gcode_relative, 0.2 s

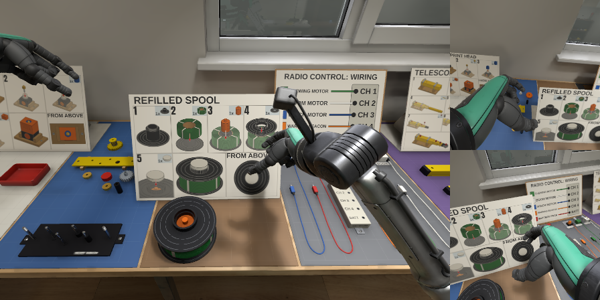R 503 -116 210, 35 54 -77, 83 -55 0, 72, tips 15 3 124, 24 90 125, 7 90 125, -10 40 66, -21 39 60. L 607 279 346, 17 -62 -77, -96 -27 0, 48, tips 15 -3 124, 15 -90 126, 6 -44 74, -10 -40 66, -22 -39 59. Base. Camera 156 -7 520, 77 -6 -63, -7 -100 1

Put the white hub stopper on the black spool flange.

T1 G91 G1 X0.0 Y0.0 Z0.0 A0.0 B0.0 C0.0 S71.8
M100 (base) 5.2 54.3 -7.2
